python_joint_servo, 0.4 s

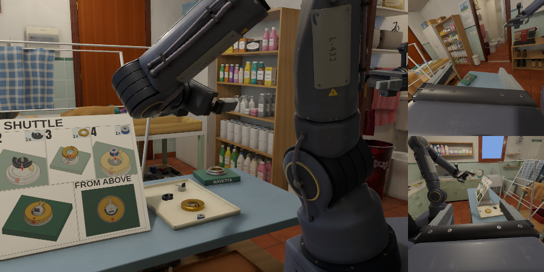R joints 25 16 17 103 57 90 57, 391 -109 353, -12 99 -7, 99 13 7, 110. L joints 17 -15 -53 120 57 95 28, 273 352 336, 75 -66 -7, -63 -68 -38, 110. Torso joints 520. Base. Camera -419 524 385, 95 -23 -20, -23 -97 1
right.servo_j([0.445, 0.283, 0.295, 1.806, 0.995, 1.574, 0.988])
right.gripper.move(0.110)
left.servo_j([0.290, -0.259, -0.930, 2.100, 0.996, 1.664, 0.489])
left.gripper.move(0.110)
torso.move(0.520)
base.move(0.000, 0.000, 0.000)

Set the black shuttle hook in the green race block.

right.servo_j([0.443, 0.290, 0.295, 1.799, 0.994, 1.571, 0.991])
left.servo_j([0.287, -0.253, -0.928, 2.099, 1.000, 1.660, 0.489])
base.move(-0.001, 0.000, 0.000)
